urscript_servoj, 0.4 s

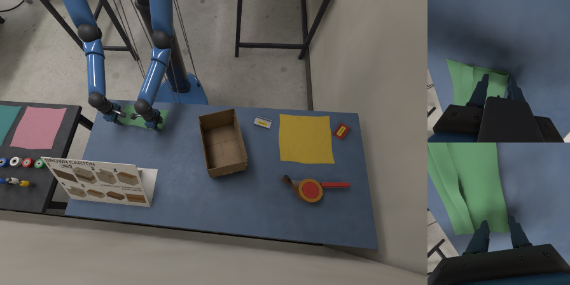R joints -16 19 58 1 -79 106, 509 -91 29, -4 1 -100, 100 -2 -4, 41. L joints -10 18 59 1 -80 99, 514 135 28, -5 0 -100, 100 -1 -5, 42. Torso joints 827. Base. Camera 932 583 1067, -33 -11 -94, -17 98 -6
servoj([-0.2744, 0.3361, 1.0066, 0.0194, -1.3826, 1.8566]) # right
rq_move(143) # right
servoj([-0.1793, 0.3224, 1.0223, 0.0095, -1.3926, 1.7353]) # left
rq_move(142) # left
set_torso([0.827])
set_base([0.000, 0.000, 0.0000])

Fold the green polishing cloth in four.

servoj([-0.2717, 0.3648, 0.9211, 0.0189, -1.3238, 1.8522]) # right
servoj([-0.1765, 0.3500, 0.9386, 0.0092, -1.3346, 1.7318]) # left
set_base([0.000, 0.000, -0.0002])
